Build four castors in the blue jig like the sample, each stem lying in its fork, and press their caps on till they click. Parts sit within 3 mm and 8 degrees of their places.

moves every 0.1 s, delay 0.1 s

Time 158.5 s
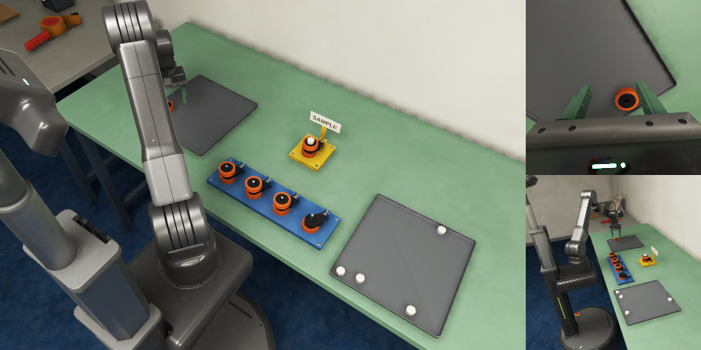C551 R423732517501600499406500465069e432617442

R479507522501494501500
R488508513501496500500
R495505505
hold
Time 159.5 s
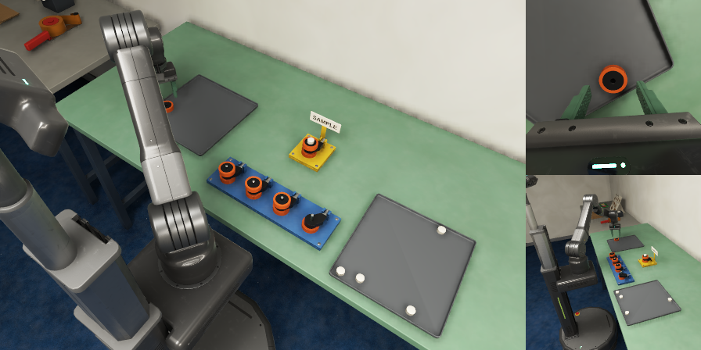C551 R415736526500600500409500458069e427626449

hold
hold
R500506499
R500513499
R501518499
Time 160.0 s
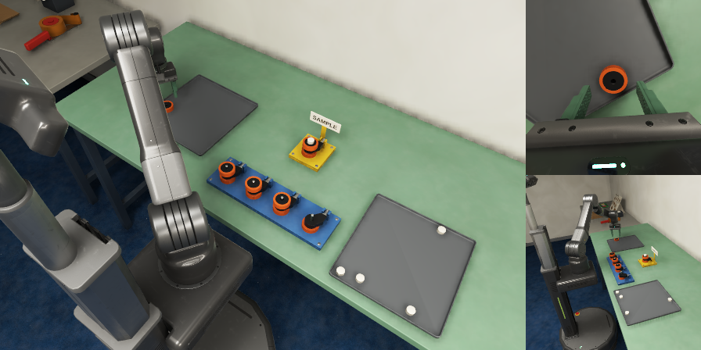C551 R415738526500600500409500458069e426628450

R501519498
R501515498
R500509499500500500467
R500503499
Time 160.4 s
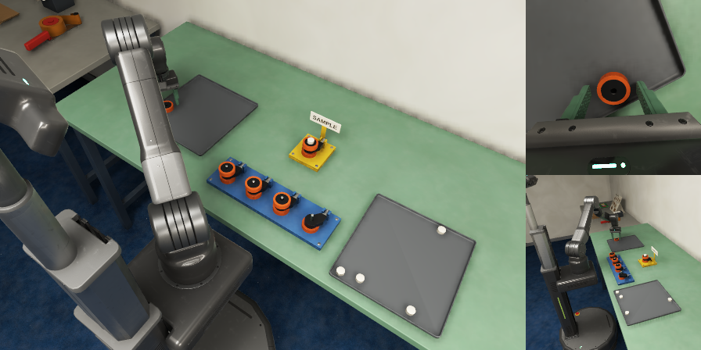C551 R415745526500600500409500458069e426630452

R500501499
hold
hold
hold
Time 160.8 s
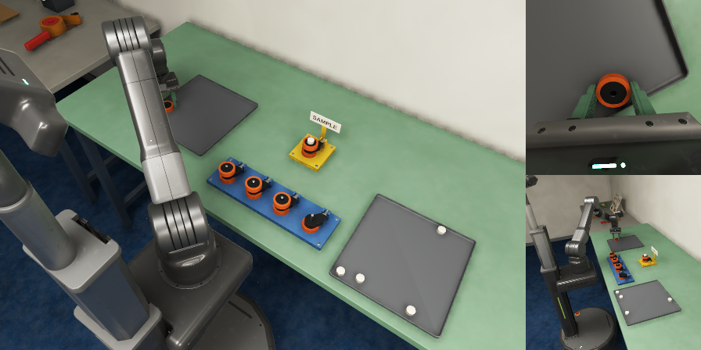C551 R415746526500600500409500458049e425631453

hold
R500490499
R502481497
R511475488500503500500
R521475477500506500500
R530480468500508500500
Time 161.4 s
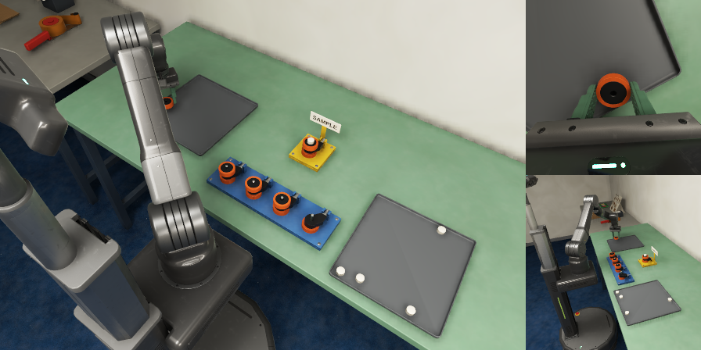C551 R417740524500600500408500460049e427626449

R535487462500509500500
R537492460499509500500
R537494460499509500500
R537495460500509500500
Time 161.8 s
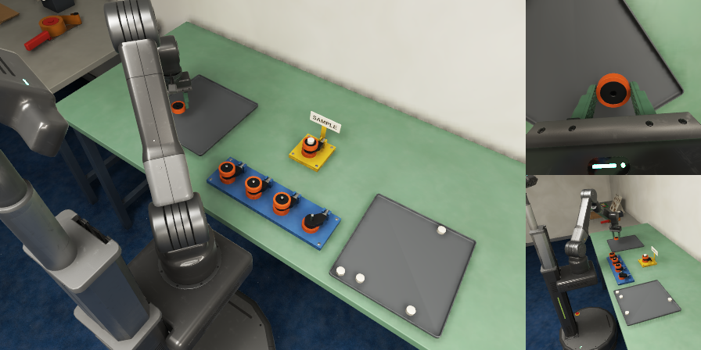C551 R434733507500600500404500474049e438611437

R537495460500509500500
R537494460500509500500
R537494460499509499500
R537495460499509499500
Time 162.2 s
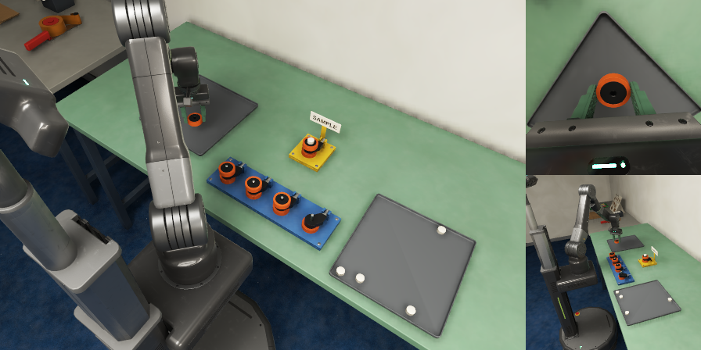C551 R448732492499600501401499486049e445604429

R537495460500509500500
R537494460500509500500
R538494460500509500500
R538495460500509500500
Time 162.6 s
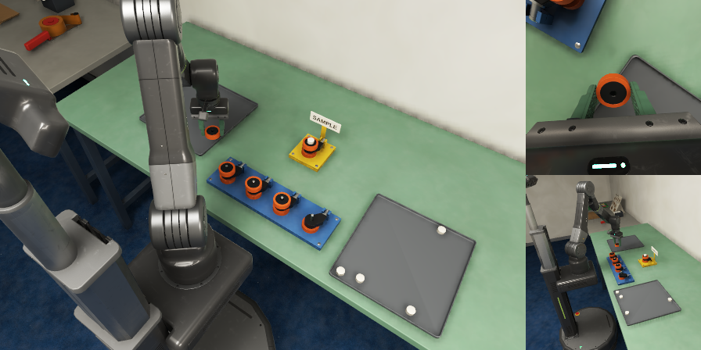C551 R467729472499600500400499501049e455596417

R537495460499509499500
R537495461499509499500
R537495461500509499500
R537495460500509500500
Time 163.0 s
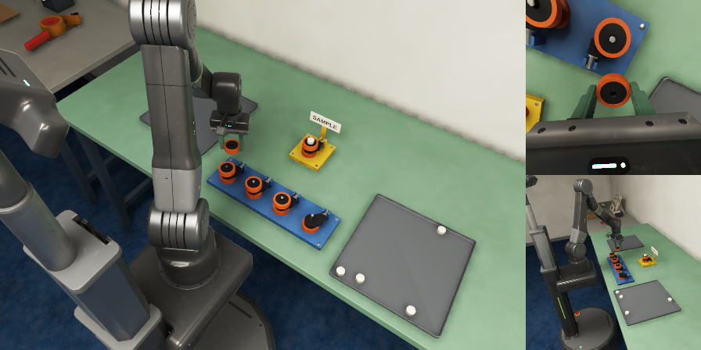C551 R482727457500600500401500514049e461593409

R537495460500509500500
R538495461499509499500
R538495462499509499500
R537495461499509499500
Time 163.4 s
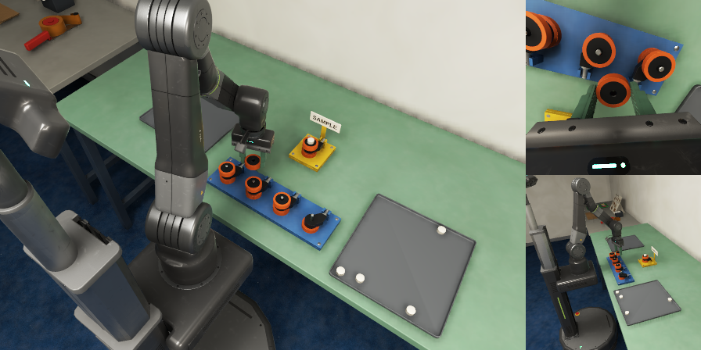C551 R500725438499600500404499529049e468589397

R537495461500509499500
R538495461500509499500
R538495461499509500500
R538495461499509500500
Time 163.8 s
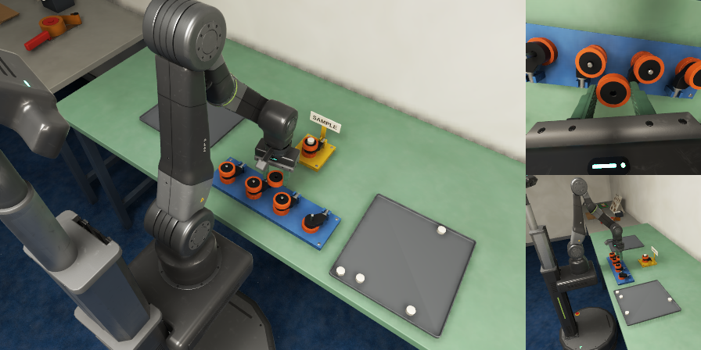C551 R515723423500600501409499541049e472588391

R538497462499509499500
R536499464499508499500
R532502468499507499500
R523506477499505499500
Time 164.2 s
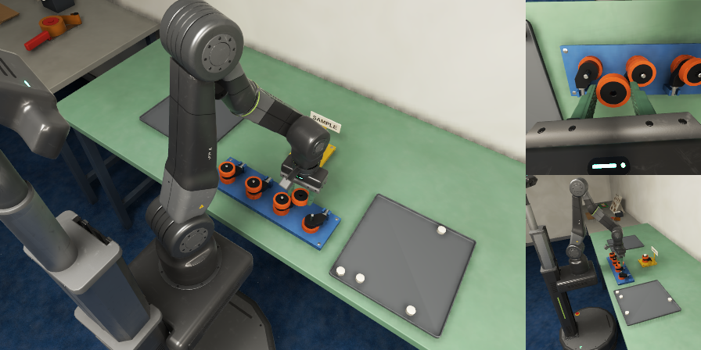C551 R533722404499600501416499554049e482589387

R513508487499503500500
R506506495
hold
hold
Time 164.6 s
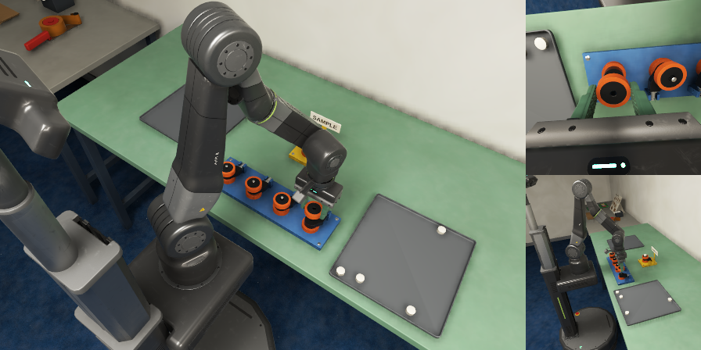C551 R538725399499600500418500557049e486591387

R499499500
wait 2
R499500501
R498500501
hold
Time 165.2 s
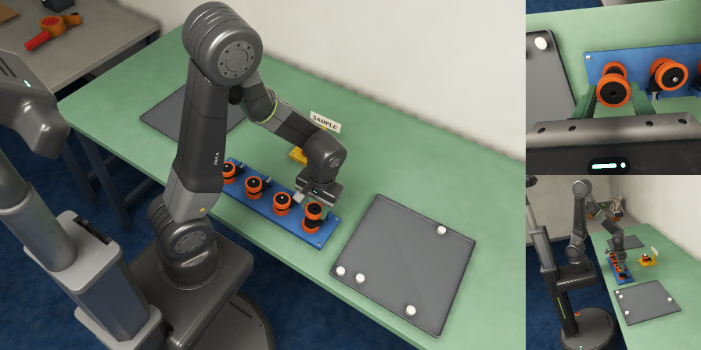C551 R538725399500600500418500557049e486591387

hold
hold
R499504500
R499509500
R499510500
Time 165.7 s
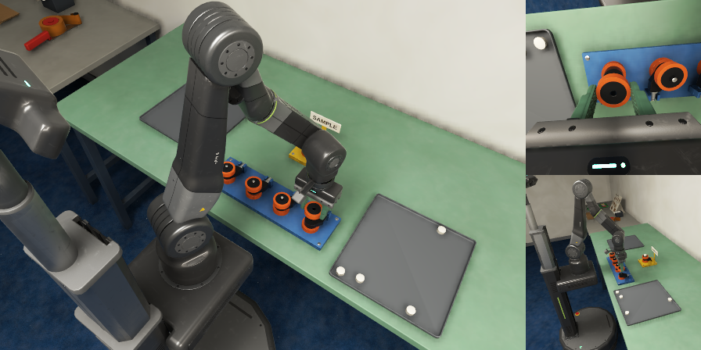C551 R538726399500600500418500557049e488591388

R499508500
R499510500
R499513500
R500512500
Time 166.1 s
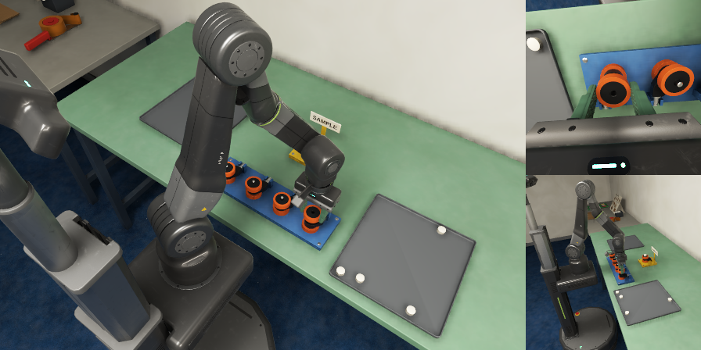C551 R537731399500600500418500557049e492593391

R500509500
hold
R499501500
hold
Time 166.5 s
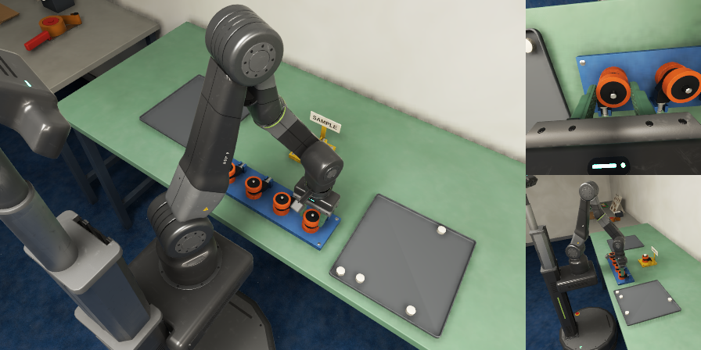C551 R538735399500600500418500557049e494594392

hold
R499500500501501500517
hold
R499500500500500500500
hold
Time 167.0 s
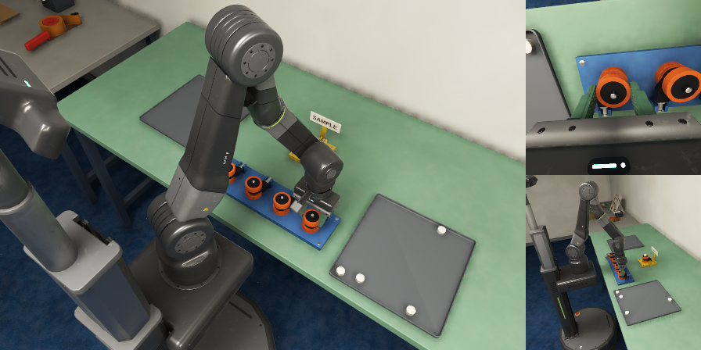C551 R537735399500600500418500558049e494594392

hold
hold
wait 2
R500492500
R501483498
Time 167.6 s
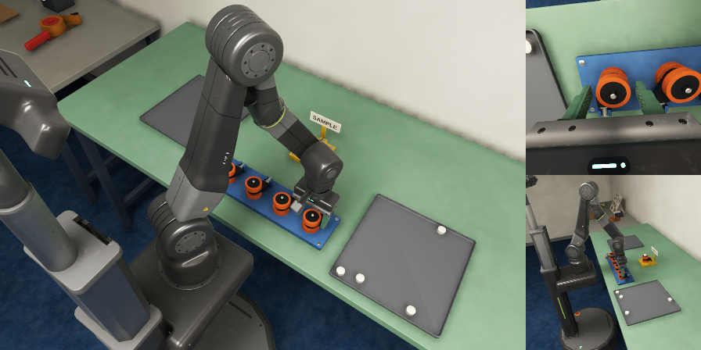C551 R538734400500600500418500557066e493594392

R505478492
R511478483500500500475
R520488472
R527500465
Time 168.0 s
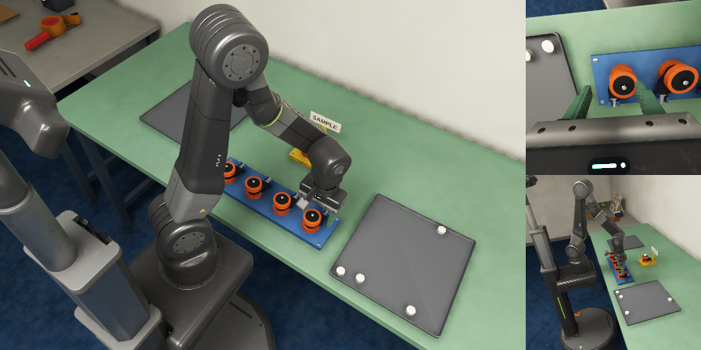C551 R541725394500600500418500557066e489591387

R530508461
R530510461
R529511461
R528512462
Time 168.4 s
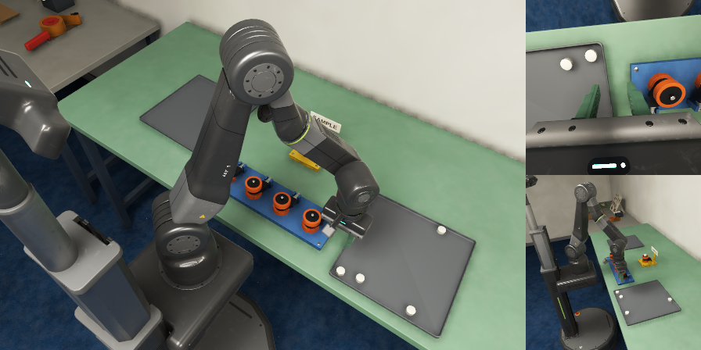C551 R556730375499600501418499558041e503596380

R526512465
R522512469
R515512478
R509510488
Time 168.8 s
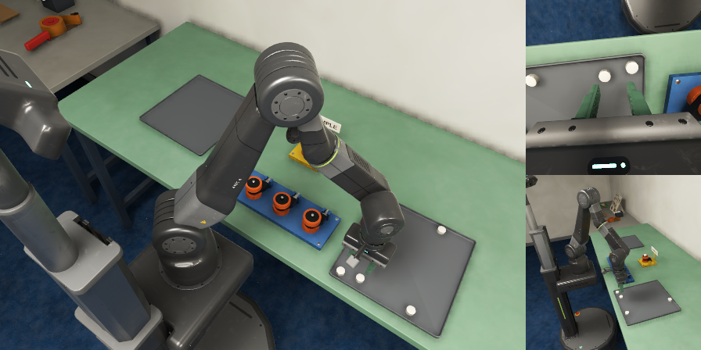C551 R566735363499600501418499558041e512600375

R503505496
R500501499
hold
hold
R499505500500500499500
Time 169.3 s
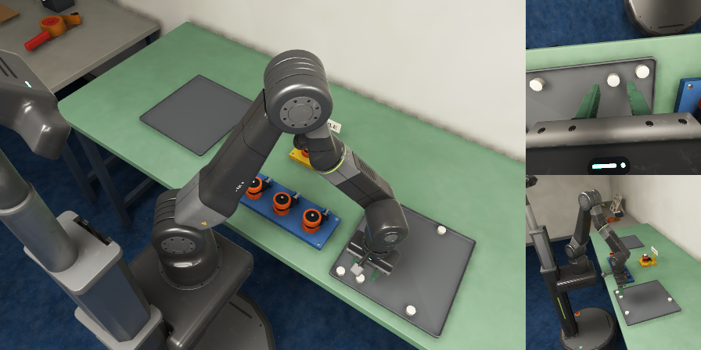C551 R568737361499600500418499557041e516603373

R499512500
R499517500
R499518501
R499513501
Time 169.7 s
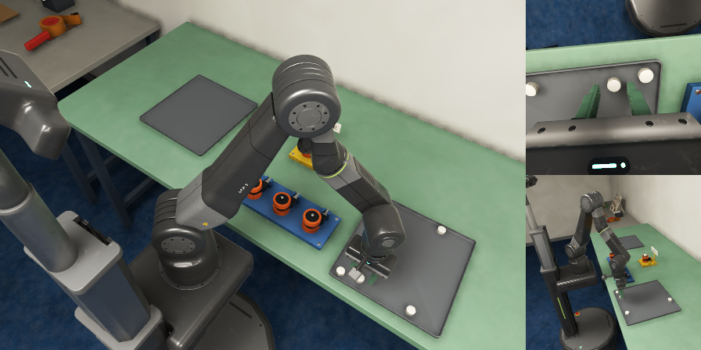C551 R568744361500600500418500557041e521606374

R499508500500500500460
R499503500
R499501500
hold
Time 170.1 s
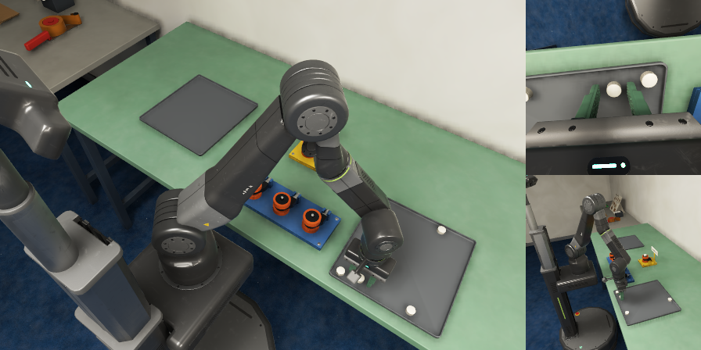C551 R568746361500600500418500557041e522607374

R499500500
hold
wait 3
R499491500
R498481501
